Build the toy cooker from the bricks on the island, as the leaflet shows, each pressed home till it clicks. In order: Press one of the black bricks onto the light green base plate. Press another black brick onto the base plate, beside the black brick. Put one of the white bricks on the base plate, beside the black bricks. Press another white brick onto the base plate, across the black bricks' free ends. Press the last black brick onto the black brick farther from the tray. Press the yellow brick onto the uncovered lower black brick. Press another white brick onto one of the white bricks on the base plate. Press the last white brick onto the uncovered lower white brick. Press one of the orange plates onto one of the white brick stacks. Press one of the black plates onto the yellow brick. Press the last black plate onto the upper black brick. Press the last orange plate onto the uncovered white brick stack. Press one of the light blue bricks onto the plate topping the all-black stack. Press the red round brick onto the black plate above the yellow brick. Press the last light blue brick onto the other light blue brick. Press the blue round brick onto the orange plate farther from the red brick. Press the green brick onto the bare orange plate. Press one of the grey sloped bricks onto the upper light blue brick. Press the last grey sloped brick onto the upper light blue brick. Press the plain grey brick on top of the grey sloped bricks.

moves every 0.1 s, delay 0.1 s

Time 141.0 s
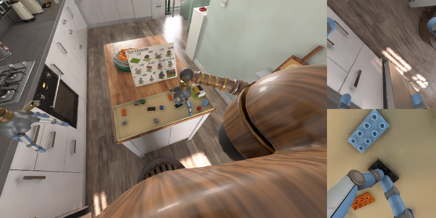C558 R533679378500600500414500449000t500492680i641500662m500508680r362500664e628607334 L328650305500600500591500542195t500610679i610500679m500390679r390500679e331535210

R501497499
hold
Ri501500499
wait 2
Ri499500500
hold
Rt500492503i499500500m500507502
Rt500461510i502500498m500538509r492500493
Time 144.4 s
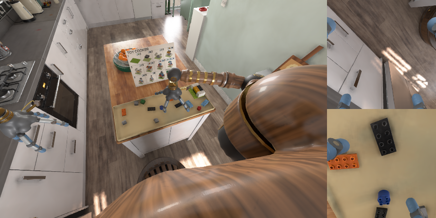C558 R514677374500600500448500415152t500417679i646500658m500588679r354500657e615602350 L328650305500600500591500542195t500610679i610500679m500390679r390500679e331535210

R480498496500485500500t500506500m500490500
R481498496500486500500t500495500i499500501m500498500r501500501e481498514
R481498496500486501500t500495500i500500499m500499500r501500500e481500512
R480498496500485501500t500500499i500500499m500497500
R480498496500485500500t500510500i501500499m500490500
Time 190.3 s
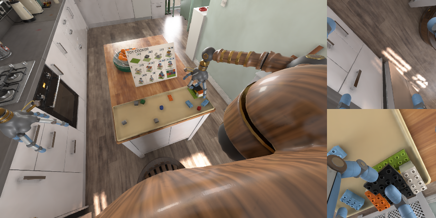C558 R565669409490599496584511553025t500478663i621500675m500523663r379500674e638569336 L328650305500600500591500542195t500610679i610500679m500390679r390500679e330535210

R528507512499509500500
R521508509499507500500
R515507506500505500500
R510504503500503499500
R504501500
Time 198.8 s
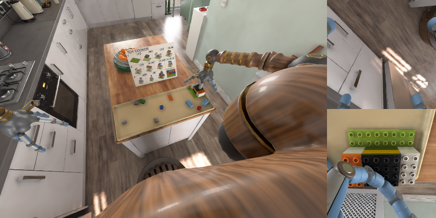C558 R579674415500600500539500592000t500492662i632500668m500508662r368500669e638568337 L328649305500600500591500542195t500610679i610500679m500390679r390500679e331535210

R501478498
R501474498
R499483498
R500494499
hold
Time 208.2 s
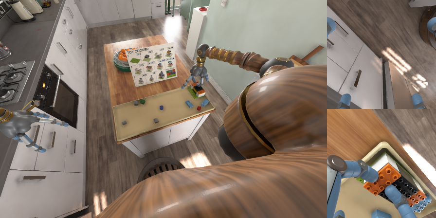C558 R571675425505599488538487408025t500479663i622500675m500523664r370500670e625580349 L328650305500600500591500542195t500610679i610500679m500390679r390500679e331535209

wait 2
Rt500502499m500496498r499500499
Rt500500501m500499500r499500500
Rt500499500m500501500
Rt500498500m500502500r499500499
Rt500497500m500503500
Rt500494500i507500496m500505500r496500497
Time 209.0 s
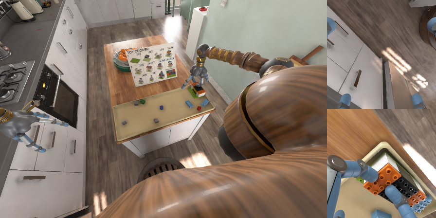C558 R571675425505599488538487408026t500478663i622500675m500524664r370500670e625580349 L328650305500600500591500542195t500610679i610500679m500390679r390500679e331535209

Rt500493500i515500490m500507500r490500493
Ri516500489m500507499r487500490
Ri516500489r489500491
Ri511500492m501501500r494500494
Ri507500494m500498500
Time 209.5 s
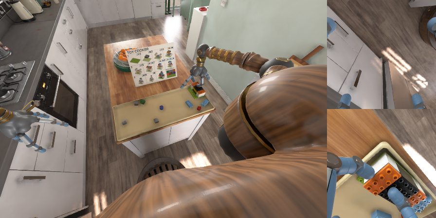C558 R571675425505599488538487408041t500470663i638500664m500531663r360500663e625580349 L328650305500600500591500542195t500610679i610500679m500390679r390500679e331535209

Ri503500497
Ri502500498m500498500r495500496
R500498499i505500496
R500497499
R500497499r496500496
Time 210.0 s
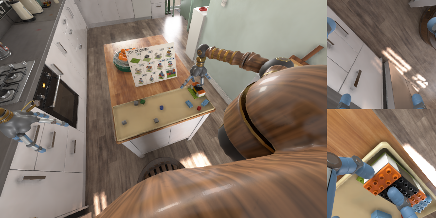C558 R571675425505599488538487408040t500470663i643500661m500529663r358500661e625580349 L328650305500600500591500542195t500610679i610500679m500390679r390500679e331535209

R501497499i501500499
hold
Rr496500496
hold
hold
R500493499
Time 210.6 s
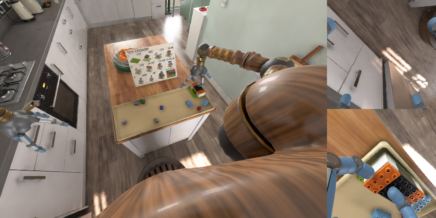C558 R571674425505599488538487408040t500470663i646500657m500529663r358500661e625579349 L328650305500600500591500542195t500610679i610500679m500390679r390500679e331535209

R500487498500499501500t500501499r496500497
R500483498501493502500t500503498i497500503m500497498r499500499
R501483498502486502500t500503500i499500500m500498500r497500497
R501489499502480503500t500501500m500499500
R500498499502477503500t500501500i498500502m500498500r503500502
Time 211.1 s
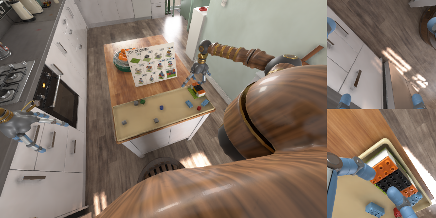C558 R571668424504599491551490415035t500473662i644500659m500528662r355500659e627576347 L328650305500600500591500542195t500610679i610500679m500390679r390500679e331535209

R500502498502479503500t500504500i503500497m500496500r499500499
R500501498502483502500m500493500
R501500499502486502500t500504501m500496501
R500500499502488502500t500504500i504500496m500494500
R500501498502489502500t500505500m500495500
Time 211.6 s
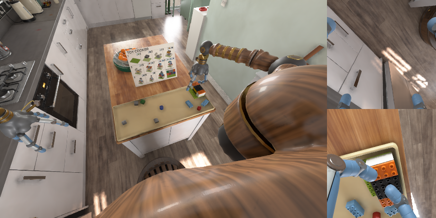C558 R571668425502600495578496437026t500477663i641500662m500522663r354500658e629575345 L328650305500600500591500542195t500610679i610500679m500390679r390500679e331535209

R500501498502489501500t500505500m500495500
R501501499502490501500t500505500m500495500
R501502499501491501500t500505500m500495500
R501503498501492500500t500505500m500495500
R500503498501494500500t500505500m500495500
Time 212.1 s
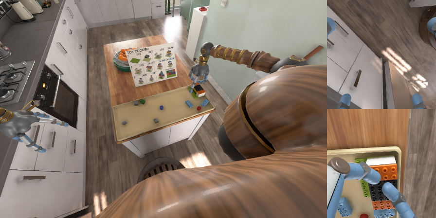C558 R571670424501600498589499453011t500485663i641500662m500515663r354500658e631575343 L328650305500600500591500542195t500610679i610500679m500390679r390500679e331535210

R500502499501495501500t500505500m500495500
R500502499501496501500t500505500m500495500
R500501499500497500500t500505500m500495500
R500500499500498500500t500501499m500498498
R500500499t500502498i502500498m500496497r505500504
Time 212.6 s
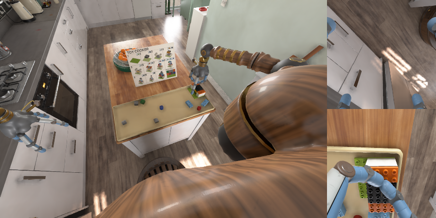C558 R571671424500600499592499461000t500492663i641500662m500509664r354500658e631576343 L328649305500600500591500542195t500610679i610500679m500390679r390500679e331535210

Rt500502498i499500500m500496497r507500506
Ri499500501m500496498r508500506
Ri499500500r507500505
Rr507500505
R500502499i501500499
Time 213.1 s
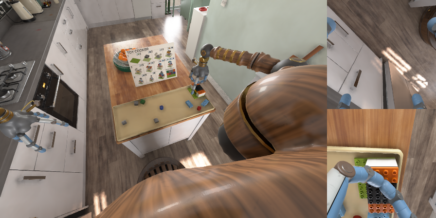C558 R571671424500600500592500461000t500492663i637500665m500508663r363500665e631576343 L328650305500600500591500542195t500610679i610500679m500390679r390500679e331535210

R500504499i495500503r504500503e499508499
R500505499i494500504e498508500
R501506499501500500500
R500508499r501500501
R500508498i499500501m500497498
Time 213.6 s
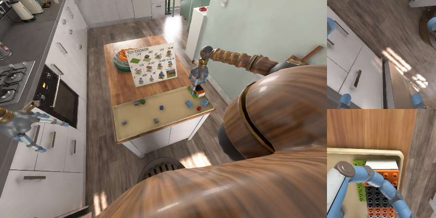C558 R571674424500600500592500461000t500492662i632500668m500508662r368500668e631579342 L328650305500600500591500542195t500610679i610500679m500390679r390500679e331535210

R500510498
R500512499m500497499
R500513499
R500512499
hold
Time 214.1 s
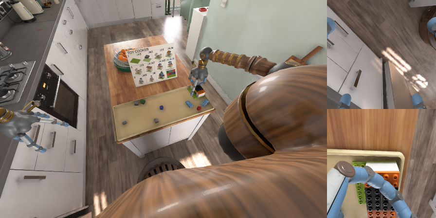C558 R571676425500600501592500461000t500493660i632500668m500507660r368500669e631580343 L328650305500600500591500542195t500610679i610500679m500390679r390500679e331536211

hold
R501506498
R501501498
R501494498
R501487498
R500478499
R500474498
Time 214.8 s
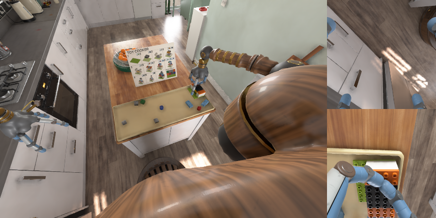C558 R571673424500600500592500461000t500492663i632500668m500508663r368500669e632578342 L328650305500600500591500542195t500610679i610500679m500390679r390500679e330535209

R501483498
R500494499
hold
hold
hold
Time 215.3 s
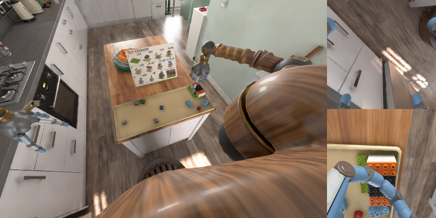C558 R571666424500600501592500461000t500492663i632500668m500508663r368500669e633574342 L328650305500600500591500542195t500610679i610500679m500390679r390500679e331535210

hold
Rt500498502i501500500m500501501r499500499
Rt500477514i504500497m500521514r496500497
Rt500442522i509500493m500558522r491500493
Rt500424517i511500491m500585517r488500491
Rt500433505i511500491m500578504r490500492
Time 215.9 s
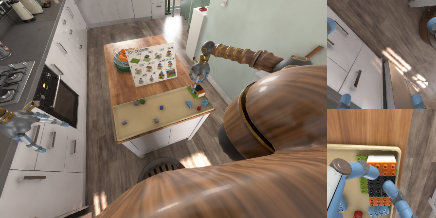C558 R571666424500600500592500461039t500469677i635500666m500527676r365500666e632574342 L328650305500600500591500542195t500610679i610500679m500390679r390500679e331535210

Rt500460497m500543497r493500495
Rt500473494m500526493
Rm500513496
Rt500492497
hold
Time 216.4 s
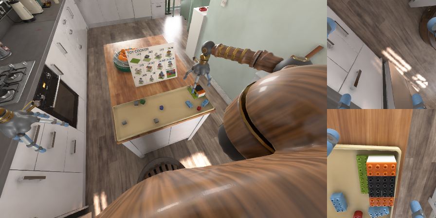C558 R571667424500600500592500461193t500393680i646500658m500606680r354500657e632574342 L328650305500600500591500542195t500610679i610500679m500390679r390500679e331535210

Rt500499500
hold
Rt500506500m500497500
R500499498t500506500m500495500
R500499497m500495500
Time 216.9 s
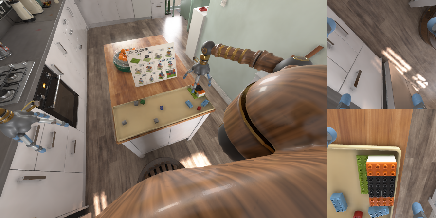C558 R571667424500600500592500461194t500394679i646500658m500608679r354500658e632574342 L328650305500600500591500542195t500610679i610500679m500390679r390500679e331535210

R499499497500501500500t500503500m500495500
R499498496m500495500
R499498495500501500500t500502500m500495500
R499499494500502500500t500505500m500496500
R498499494500503500500t500508500m500496500
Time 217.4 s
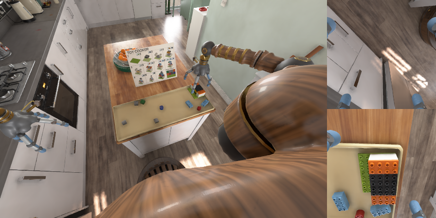C558 R570666423500600500592500460181t500399679i646500658m500599679r354500658e633574341 L328650305500600500591500542195t500610679i610500679m500390679r390500679e331535210

R498498493500503500500t500510500m500493500
R498498492500502500500m500496500
R498499491500503500500t500506500m500494500
R497499491500503500500t500505500m500496500
R496499490500503500500t500506500m500493500
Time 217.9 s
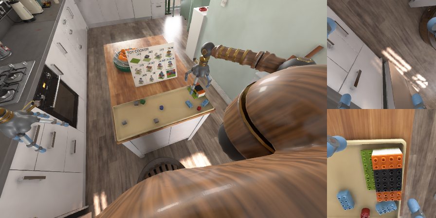C558 R569666419500600500589500454162t500411679i646500658m500592679r354500658e634574340 L328650305500600500591500542195t500610679i610500679m500390679r390500679e331535210

R496499489500504500500t500505500m500496500
R496499488500504500500t500506500m500493500
R496499488500505500500t500505500
R496499487500505501500t500506500m500493500
R496500486499505501500t500505500
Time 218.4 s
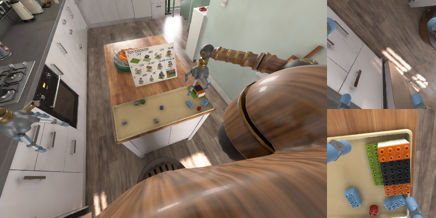C558 R566666413500600501585500447145t500420679i646500658m500584679r354500658e636574338 L328650305500600500591500542195t500610679i610500679m500390679r390500679e331535210

R495500486499505500500t500506500m500493500
R495500486500505500500t500505500m500495500
R495500485500505500500t500506500m500493500
R495501485500506500500t500505500e502505497
R495501485500506500500t500502500m500493500e501508497
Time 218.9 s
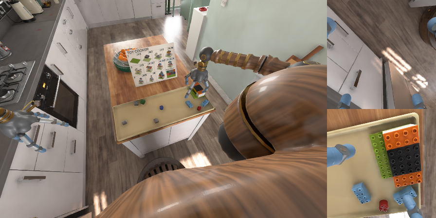C558 R564666406500600500579500439128t500428679i646500658m500575679r354500658e638574335 L328650305500600500591500542195t500610679i610500679m500390679r390500679e331535210

R495501485500505500500t500504500e501507497
R495501485500505500500t500504500m500493500e501503498
R495502485499505500500t500505500
R495501486499506500500t500505500m500493500
R495501486500506500500t500505500
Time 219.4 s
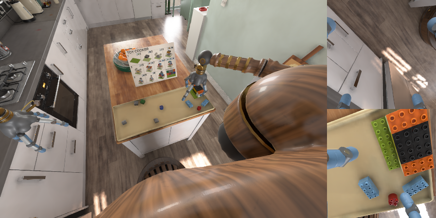C558 R561667398500600500572500431114t500434679i646500658m500567679r354500658e640577333 L328649305500600500591500542195t500610679i610500679m500390679r390500679e331535210

R496501486500505500500t500505500m500492500
R495501485500505501500t500505500m500495500
R495502485500505501500t500506500m500495500
R495502485500505500500t500506500m500495500
R496502486500505500500t500506500m500492500
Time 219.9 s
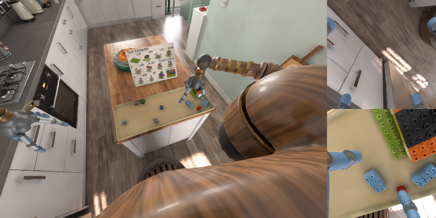C558 R558668391500600500565501424097t500442679i646500658m500559679r354500658e641578330 L328649305500600500591500542195t500610679i610500679m500390679r390500679e331535210

R496502487499505500500t500506500m500495500
R496502487499505500500t500506500m500494500
R496502488500504500500t500506500m500495500
R497503489500504500500t500506500m500495500
R497503490500503500500t500506500m500495500
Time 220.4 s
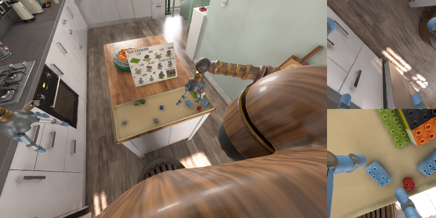C558 R556669384500600500558500418079t500452679i646500658m500550679r354500658e642580329 L328649305500600500591500542195t500610679i610500679m500390679r390500679e331535210

R497503491500503500500m500495500
R497503492500503500500t500503499i500500501m500497499
R497503493500503500500t500504499i495500505m500494499r504500503
R498503493500502500500t500501499i499500500m500498499r501500500
R499502494500502500500t500499500m500499500r499500499
